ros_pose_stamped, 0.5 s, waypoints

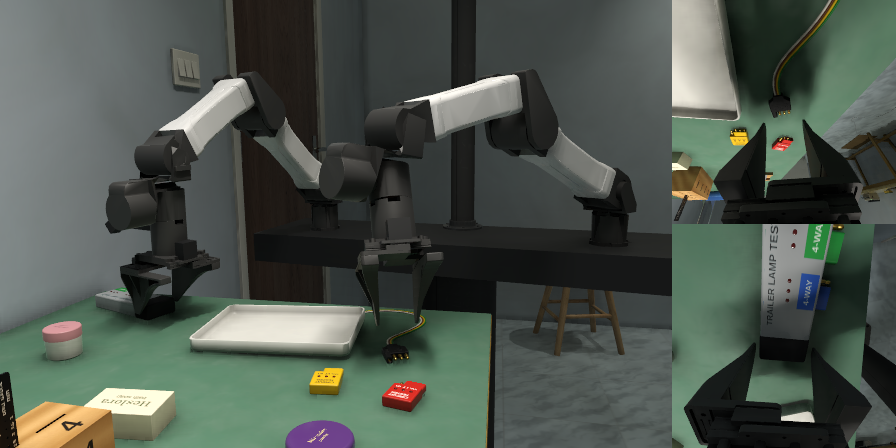R 521 -387 25, -1 -2 -100, -99 14 1, 75. L 530 49 54, 32 20 -93, -49 87 2, 49. Camera 1193 294 293, -88 -44 -16, -44 90 -3
right_pose: {position: {x: 0.5212, y: -0.3868, z: 0.0254}, orientation: {x: 0.657, y: -0.753, z: 0.005, w: 0.010}}
right_gripper: {position: 0.0745}
left_pose: {position: {x: 0.5299, y: 0.0491, z: 0.0541}, orientation: {x: -0.248, y: 0.949, z: 0.059, w: 0.184}}
left_gripper: {position: 0.0490}

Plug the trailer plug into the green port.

right_pose: {position: {x: 0.5193, y: -0.3854, z: 0.0211}, orientation: {x: 0.646, y: -0.742, z: 0.119, w: 0.135}}
right_gripper: {position: 0.0743}
left_pose: {position: {x: 0.5351, y: 0.0505, z: 0.0169}, orientation: {x: -0.273, y: 0.948, z: 0.051, w: 0.153}}
left_gripper: {position: 0.0493}
